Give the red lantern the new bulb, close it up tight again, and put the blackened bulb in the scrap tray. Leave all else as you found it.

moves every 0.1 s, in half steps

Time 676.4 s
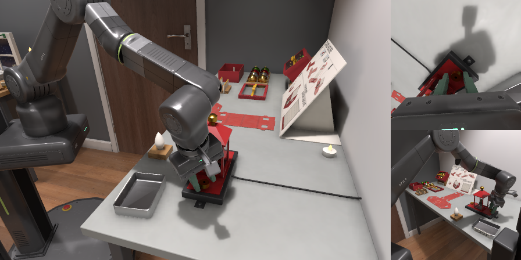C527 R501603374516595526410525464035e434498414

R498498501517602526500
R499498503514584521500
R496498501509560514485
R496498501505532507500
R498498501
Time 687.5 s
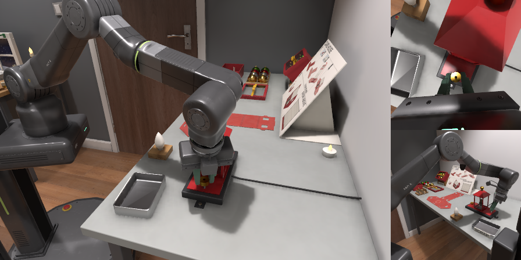C527 R501600374496595531599500515024e439506413

R494482496498508501500
R487490475498522501500
R479498452497540499500
R472506438497558499500
R471516436497568499500
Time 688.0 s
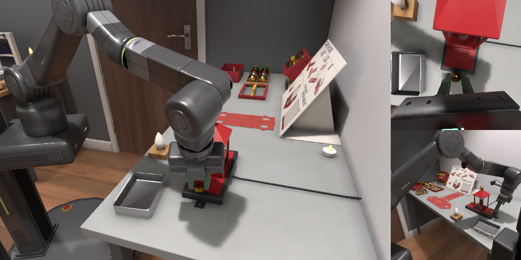C527 R497598365504596529599500486024e435503409

R479532450500568500500
R488544472502562499500
R494542489501544497500
R496530499501526497500
R498514501
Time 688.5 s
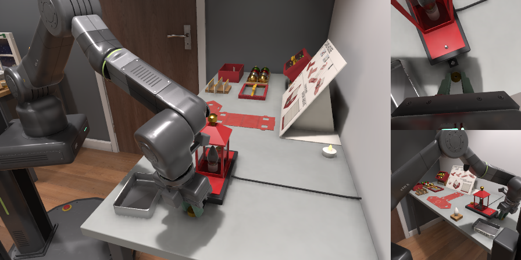C527 R494609358518595525581500442024e431503404

R498504501500502500514
R498502501
hold
hold
R499498503
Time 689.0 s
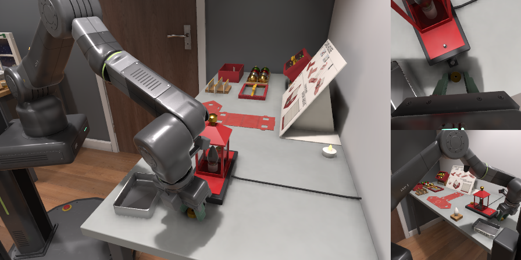C527 R494610357518595525580500441038e432504403

hold
hold
hold
R498494501500502500500
R498488501503510501500
R493470498506530506500
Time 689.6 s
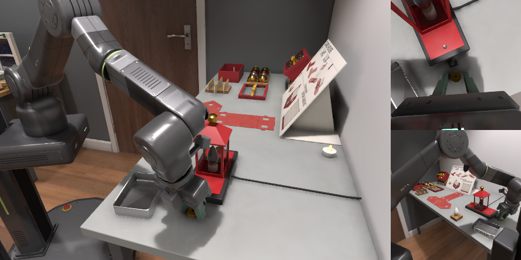C527 R494609357519595525580500440038e431503404

R487452498508550512500
R476438517512570511500
R467430539515584507500
R460426562518590502500
R457432578518590498500
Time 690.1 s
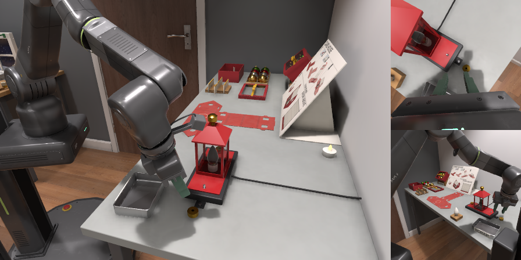C527 R488593364528594522523515404038e421485412

R462440585518586498500
R472450584518582498500
R491470579511576502500
R505486576506568506500
R516494577502564506500
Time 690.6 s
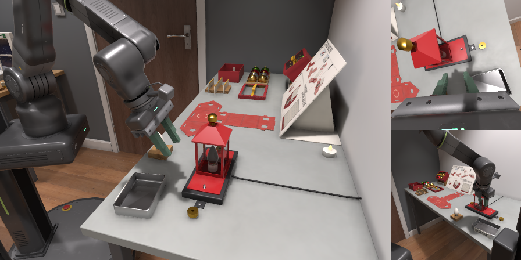C527 R482582384539592508457526413038e408467431

R520496576499564504500
R521498573499560503500
R519498567499558498500
R518500564499556496500
R518498564498556494500
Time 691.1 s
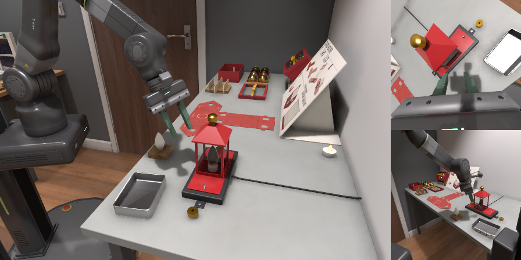C527 R488582404536592486417524450038e409464447

R523502560498556494500
R533508554501562497500
R547518543508568504500
R563526529511572509500
R574534517511574513500
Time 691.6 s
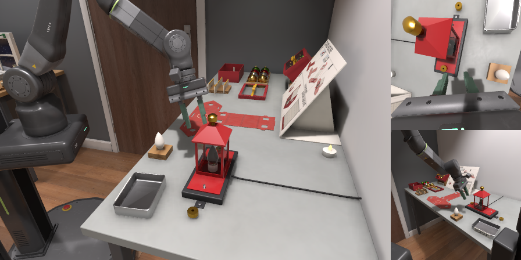C527 R500585418519594470403523511038e422471456

R573538511508574516500
R563538506505566515500
R542540492501548510500
R520540478500530506500
R503540472499514503500
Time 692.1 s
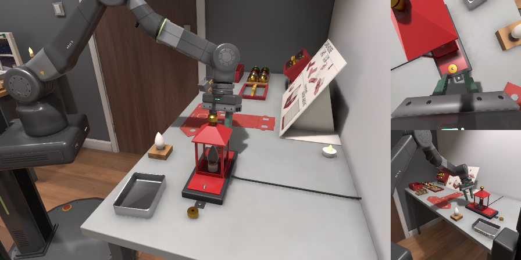C527 R515597417491595471420511559038e444493455

R495536474
R492528484
R495518491
R497508497
hold
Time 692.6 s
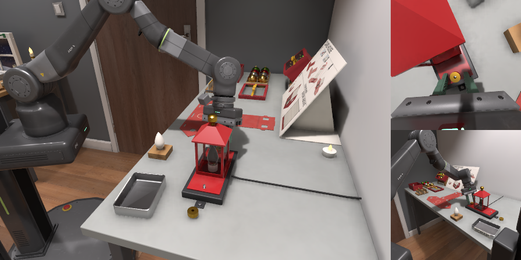C527 R514604413490595471421511560038e446496453

hold
R498498501500500500479
hold
hold
hold
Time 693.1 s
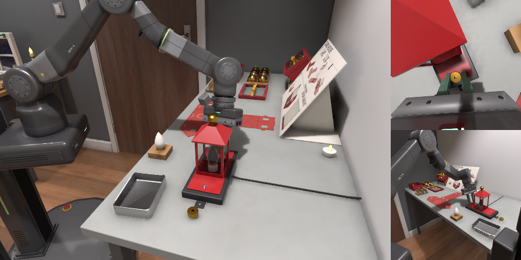C527 R514604413490595471421511560024e446496453

R496498501500498500500
R496500501502482506500
R497502499505458513500
R498502501505428521490
R497500499508404529500
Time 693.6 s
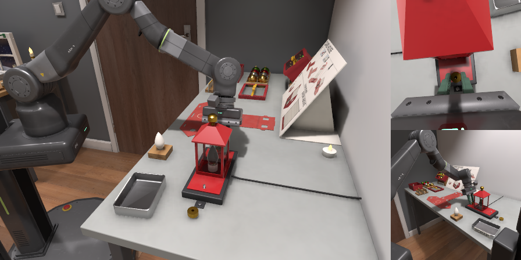C527 R514604413491595470403499524024e446496453

R498500501510392535500
R496498499511390537505
R496498501511390538500
R496498499509390539500
R496498499509390537500
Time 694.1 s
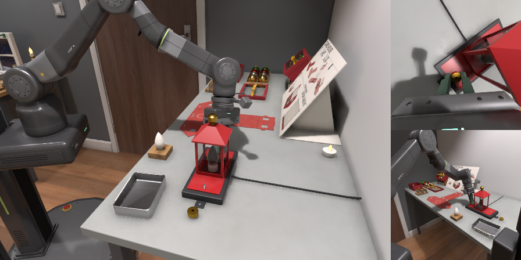C527 R514604413492595471435473429025e446496453

R496498499509390537500
R496498499508390535500
R496498499508390535500
R496496499508390535500
R496496499510390535500
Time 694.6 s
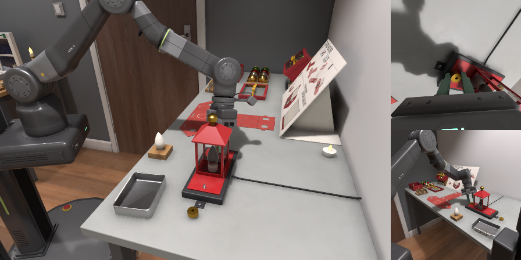C527 R514604413491595471526474407025e446496453

R496496499510390535500
R497498499510390535500
R497498499510390535500
R497498499510390535500
R497498499510390535500
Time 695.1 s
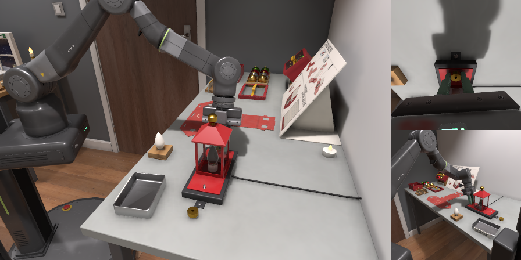C527 R514604413491595471599505487024e446496453

R497498499510388535500
R496500501510388535500
R496500499510390535500
R496498499509390537500
R496498499509392537500
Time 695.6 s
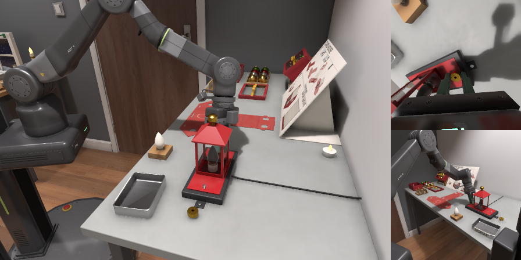C527 R514604413492595471563527572025e446496453

R496498499507408532500
R496498499505432521510
R496498499502462512500
R496498499500486506500
hold
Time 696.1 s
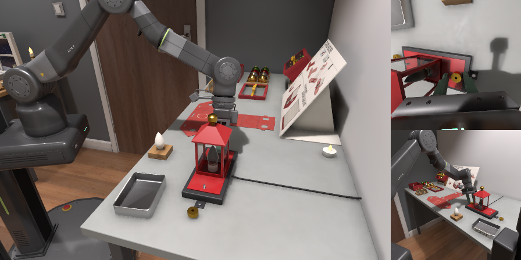C527 R514604413490595471512530594035e446496453

hold
R498498501
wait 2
R499496503497530491500
R499496503493562481500
R499496503491586474500
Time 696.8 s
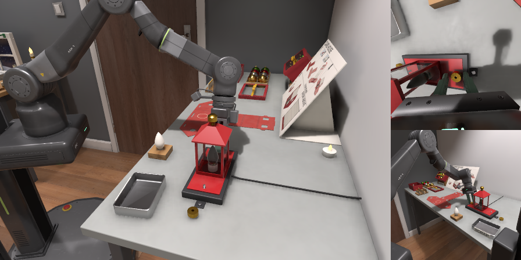C527 R514603413490595470535531588035e446496453

R498498501491602467500
R498498501489610463500
R498498501488612466500
R499498503488612466500
R498498501488612466500
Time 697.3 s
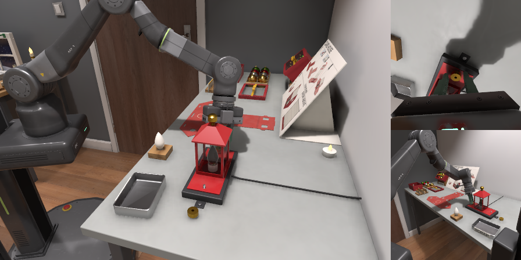C527 R514603413490595471596516521035e446496453

R498498501490612465500
R498498501489612463500
R498498501488612466500
R498498501488612466500
R498500501488612466500
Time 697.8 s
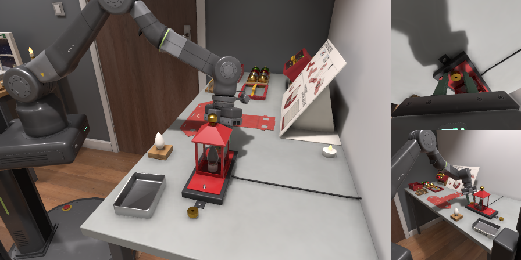C527 R514603413490595471565484426035e446496453

R498498501490612465500
R498498501489612463500
R498498501488612464500
R499498503488612466500
R498498501490612465500
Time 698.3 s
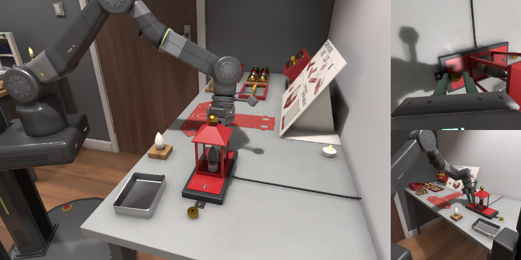C527 R514603413490595470452469418035e446496453

R498498501490610465500
R498498501490610465500
R498498501488612466500
R498498501488612466500
R498498501488612464500
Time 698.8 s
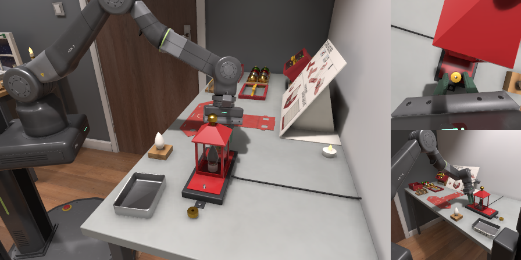C527 R514603413490595471401492507035e446496453

R498498501489612463500
R498498501489612463500
R498498501490608465500
R499498503490594472500
R498498501492574477485
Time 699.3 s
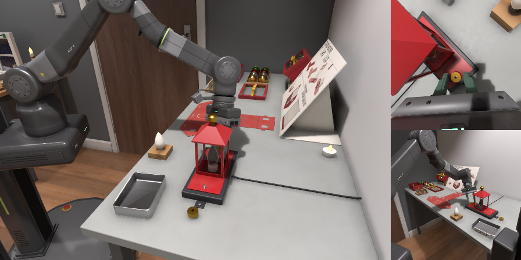C527 R514603413491595471447520583035e446496453

R498500501495542487500
hold
R498498501499502498500
hold
R498496501500500500500
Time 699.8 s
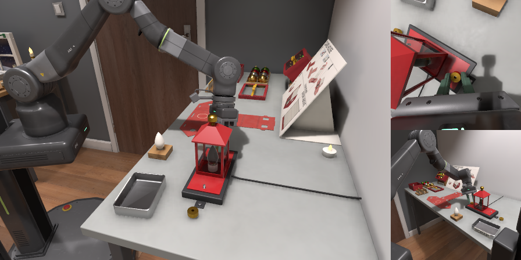C527 R514604413491595471473526593025e446496453

R498496501501496502493
R498498501501470510504
R498498501504440518500
R498498501508414525500
R498498501511398532500
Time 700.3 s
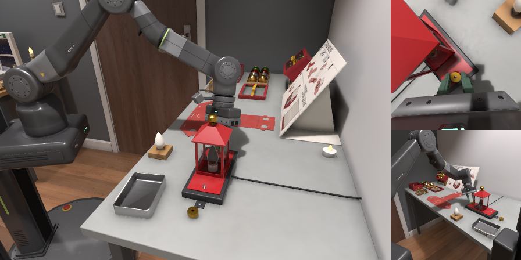C527 R514603413491595470436517575025e446496453

R498498501510390535500
R498500501510388535504
R498498501512388534500
R498498501512388536500
R498498501511388537500
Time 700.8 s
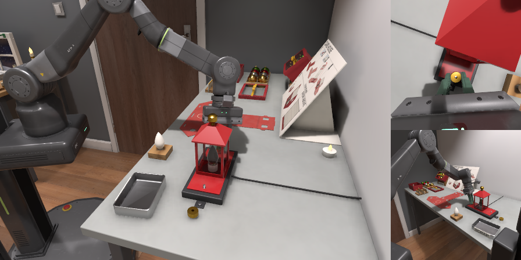C527 R514603413492595471403486481025e446496453

R498498501509388537500
R496500501509388537500
R496500501509388537500
R496500501511388537500
R496500499511388537504
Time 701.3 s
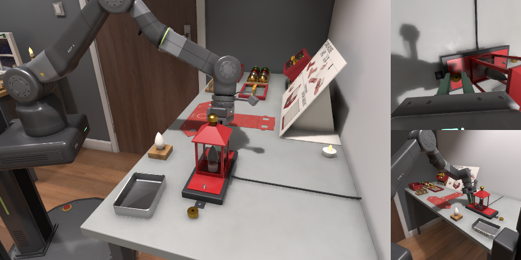C527 R514603413491595471477470407025e446496453

R496500499508388535500
R496500499508388535500
R496500499510388535500
R496500499510388535500
R497502499510388535500
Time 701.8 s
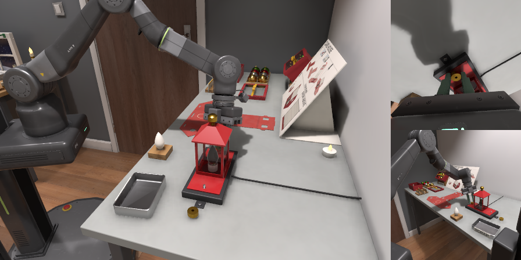C527 R514603413491595471577488437024e446496453

R497502499510388535500
R497500499510388535500
R497500499510388535500
R497498499511388537500
R497498499511388537500
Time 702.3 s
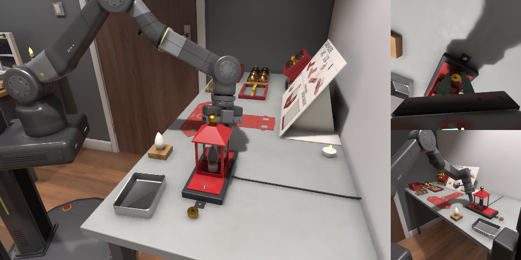C527 R514603413491595471591520536025e446496453

R497500499510388535500
R497500499510390535500
R497502499507406532500
R497502499504426524510
R497502499503456514500
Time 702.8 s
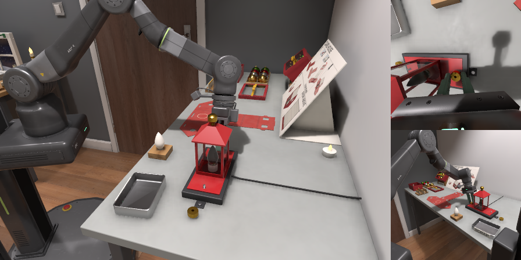C527 R514603413491595471519531593025e446496453

hold
hold
hold
hold
hold
hold
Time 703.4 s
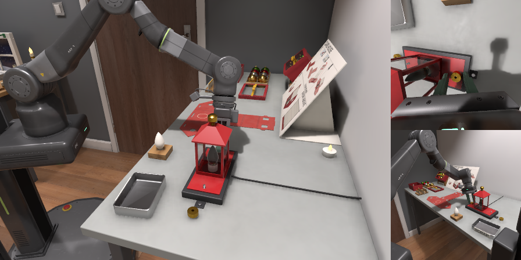C527 R514603413490595470512531594035e446496453

R499496503497530491500
R499496503493562481500
R498498501492586471500
R498500501491602467500
R498498501488610466500
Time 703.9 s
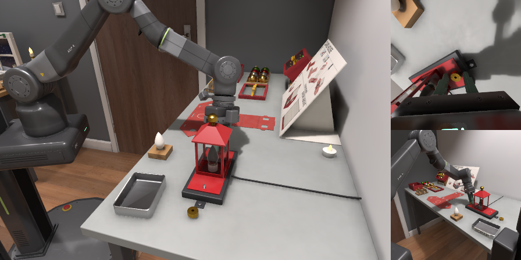C527 R514603413491595471576526559035e446496453

R498498501488612466500
R496498501490612465500
R498498501490612465500
R498498501488612466500
R498498501488612466500
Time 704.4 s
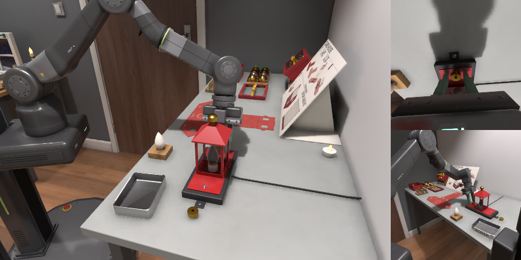C527 R514603413490595471591497459035e446496453

R498498501488612464500
R498498501488612464500
R498498501490612465500
R498498501490612465500
R498498501490612465500
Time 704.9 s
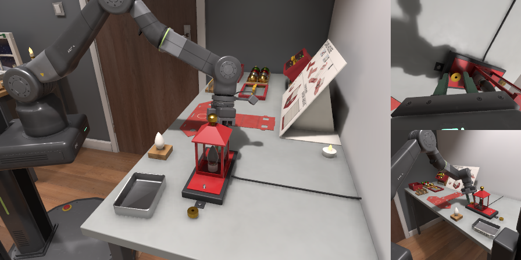C527 R514603413490595470505471404035e446496453

R499498503490612465500
R498498501488612466500
R498498501488612466500
R498498501488612464500
R498498501489612463500
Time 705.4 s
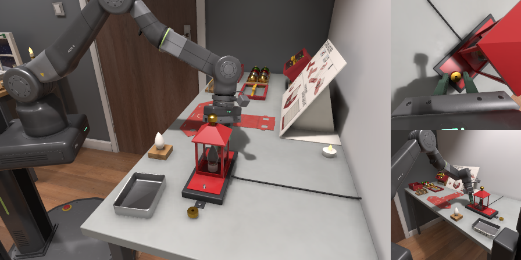C527 R514603413490595470413477456035e446496453

R498498501490610465500
R498498501490612465500
R498500501488612466500
R498498501488612466500
R499498503488612464500
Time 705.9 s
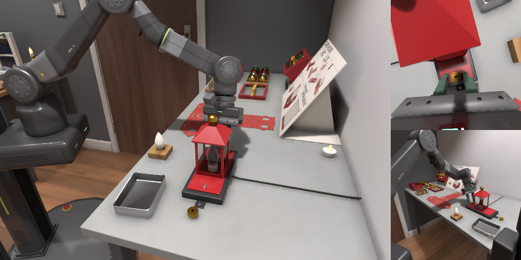C527 R514603413490595471418509556035e446496453

R496498501490608465500
R496498501491594469500
R498498501492574477485
R501498502495542487500
hold
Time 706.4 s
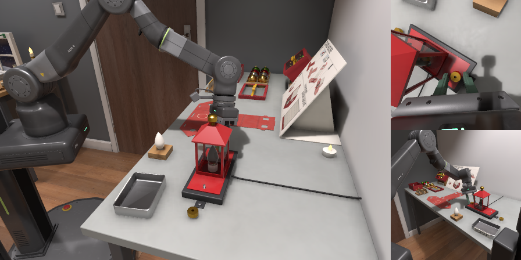C527 R514603413491595471473526593035e446496453

hold
R496498501500500500500
hold
R497498499501496502500
R497498499503470509493
R498498501504440518504
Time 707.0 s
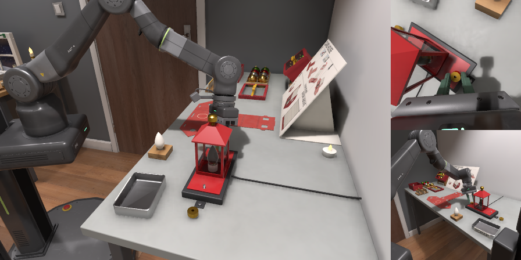C527 R514603413490595471464523590025e446496453

R498500501507414525500
R498500501509398531500
R498500501510390535500
R498500501510388535504
R498500501512388534500
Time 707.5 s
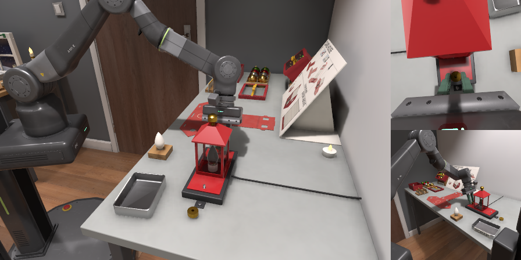C527 R514603413491595470405501533024e446496453

R498498501512388536500
R498498501511388537500
R498498501509388537500
R498500501509388537500
R498500501511388537500
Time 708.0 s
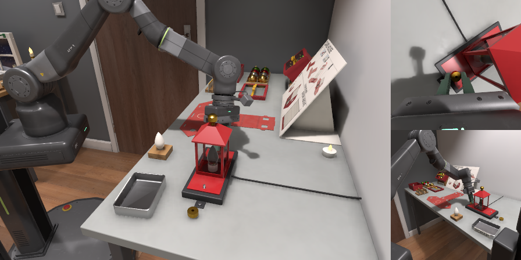C527 R514603413491595471438472427025e446496453

R496500501510388535504
R496500499510388535500
R496500499508388535500
R497502499510388535500
R498502501511388537500
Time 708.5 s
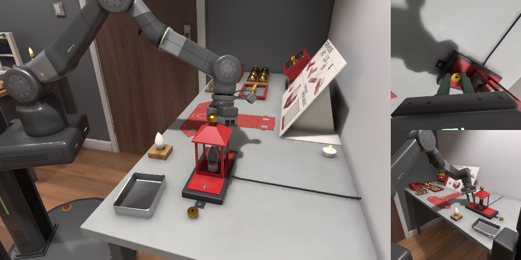C527 R514603413491595471542477412025e446496453

R498502501511388537500
R498502501510388535500
R497500499510388535500
R497500499510388535500
R497498499512388534500
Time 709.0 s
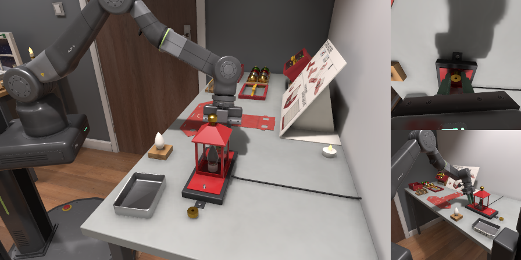C527 R514603413491595470599505484024e446496453

R498496501512388534500
R498498501510388535500
R498498501508388535500
R498500501508392535500
R498500501509406531500
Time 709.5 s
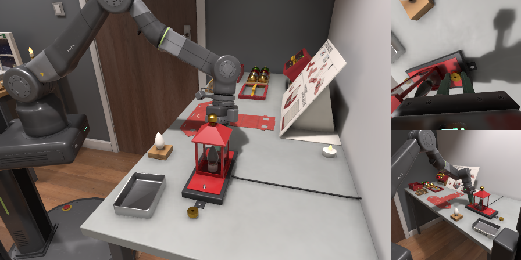C527 R514603413491595471548530582025e446496453

R498500501507424525510
R498500501503456514500
hold
hold
hold
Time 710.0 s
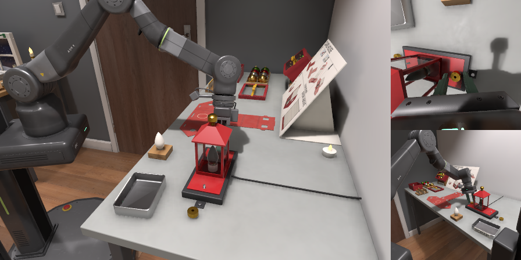C527 R514603413491595470512531594035e446496453

R498498501500500500500
hold
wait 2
R497498499497524492500
R497498499495550485500
R496498501492576477500
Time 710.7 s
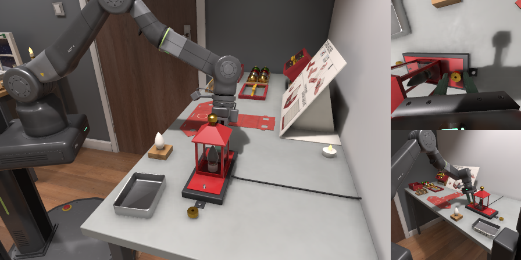C527 R514603413490595470531531590035e446496453

R496498501490596472500
R498498501490606470500
R498500501489608468500
R498500501489608468500
R498498501489608468500
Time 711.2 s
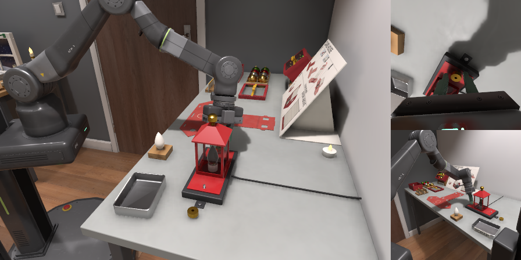C527 R514603413489595471596517520035e446497453

R498498501487608469500
R499498503488608470500
R499498503488610470500
R498498501487610469500
R498498501485608469500
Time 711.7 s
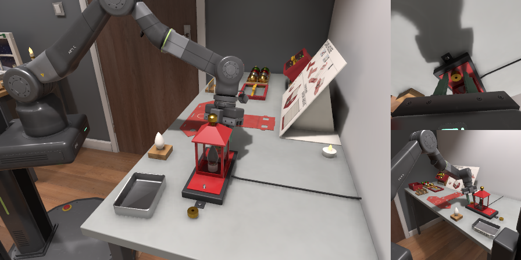C527 R514603413487595472567487427035e447497453

R498498501486608471500
R498498501486608471500
R498498501485608469500
R498498501485608469500
R498498501485608469500
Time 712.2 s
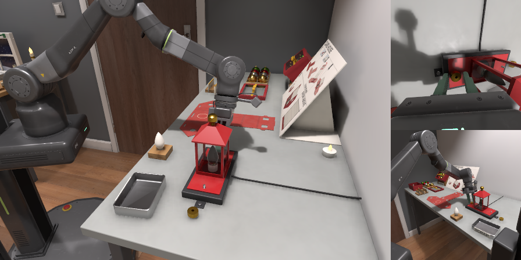C527 R514603413486595472468469410035e447498452

R498498501485608469500
R498498501483608470500
R498498501484610472500
R499498503484608472500
R498498501483608470500
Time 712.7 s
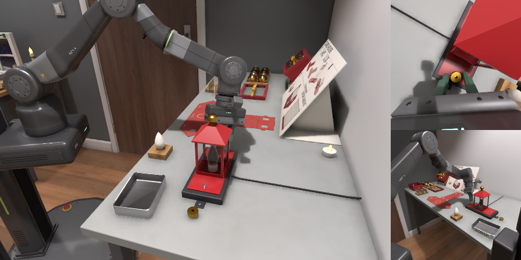C527 R514603413484595473403480488035e448499452

R496498501484604472500
R498498501486586477500
R499498503490562484485
R499498503495534491500
hold
